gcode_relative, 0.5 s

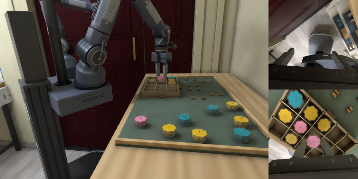R 399 -316 934, 0 0 -100, -9 -100 0, 43. L 308 163 1097, 0 0 -100, 0 -100 0, 110. Base. Camera -286 -938 1166, 59 74 -32, 77 -63 -5

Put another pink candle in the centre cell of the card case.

T1 G91 G1 X0.5 Y0.3 Z-28.1 A0.0 B0.0 C0.0 S33.1
